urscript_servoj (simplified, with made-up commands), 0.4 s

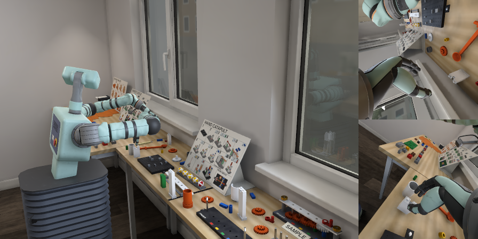R joints 100 30 -81 90 119 -53 9, 447 124 97, -21 3 -98, 14 99 0, 31, tips 13 18 104, 18 61 105, 3 61 105. L joints 59 73 -31 100 108 -51 -62, 633 245 206, 78 -2 -62, 2 100 0, 54, tips 12 -6 105, 18 -73 106, 4 -73 105. Torso joints 168. Base. Camera -239 -1825 816, 44 86 -27, 89 -46 -3
right: servoj([1.7433, 0.5229, -1.4143, 1.5640, 2.0855, -0.9285, 0.1594])
right: rq_move(156)
right: set_thumb([0.013, 0.018, 0.104])
right: set_index([0.018, 0.061, 0.105])
right: set_middle([0.003, 0.061, 0.105])
left: servoj([1.0339, 1.2661, -0.5462, 1.7524, 1.8775, -0.8978, -1.0875])
left: rq_move(85)
left: set_thumb([0.012, -0.006, 0.105])
left: set_index([0.018, -0.073, 0.106])
left: set_middle([0.004, -0.073, 0.105])
set_torso([0.168])
set_base([0.000, 0.000, 0.0000])

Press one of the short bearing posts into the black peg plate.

right: servoj([1.7438, 0.5236, -1.4144, 1.5654, 2.0850, -0.9281, 0.1604])
right: set_thumb([0.013, 0.017, 0.104])
right: set_middle([0.004, 0.062, 0.105])
left: servoj([1.0452, 0.9531, -0.4921, 1.3224, 2.0571, -0.9921, -1.6638])
left: rq_move(84)
